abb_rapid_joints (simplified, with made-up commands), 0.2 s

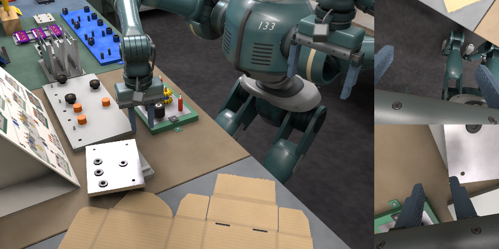R joints 114 9 -113 74 -61 80 -7, 508 -21 97, 0 0 -100, 90 -43 0, 34. L joints 156 66 -115 111 -52 115 -133, 308 319 284, 0 0 -100, 0 -100 0, 110. Torso joints 254. Base. Camera 957 595 657, -57 -57 -60, -71 70 0
T_ROB_R: MoveAbsJ [114.3,9.3,-113.1,74.3,-61.3,80.2,-7.0], v10, fine, tool0;
T_ROB_R: g_MoveTo 34.3;
T_ROB_L: MoveAbsJ [155.9,66.1,-114.7,110.8,-52.4,114.7,-132.6], v10, fine, tool0;
T_ROB_L: g_MoveTo 110.0;
Set_torso [253.6];
Set_base [0.0,0.0,0.0];

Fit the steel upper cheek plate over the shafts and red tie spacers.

T_ROB_R: MoveAbsJ [109.1,1.5,-113.1,55.4,-61.5,83.5,-13.5], v400, fine, tool0;
T_ROB_R: g_MoveTo 38.3;
T_ROB_L: MoveAbsJ [155.9,66.1,-114.7,110.8,-52.4,114.7,-132.5], v10, fine, tool0;
Set_base [0.1,0.1,0.0];
